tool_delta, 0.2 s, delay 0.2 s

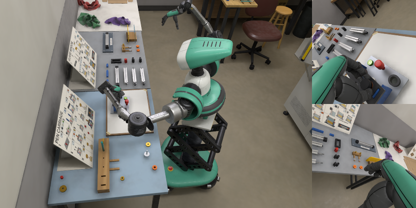R 166 958 1682, 0 100 -1, -92 0 38, 96, tips 15 -12 123, 21 106 124, 4 106 125, -13 107 122, -28 104 102. L -180 1189 1126, -1 100 0, -35 0 -94, 17, tips 16 -31 124, 24 -63 125, 6 -63 125, -10 -43 56, -22 -42 51. Base. Camera 1286, 5 73 68, 100 -6 0

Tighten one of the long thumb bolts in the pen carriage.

R500500500 L500500500501500606485t498487496i499508498m500507497r500499500l501500500 B500500500
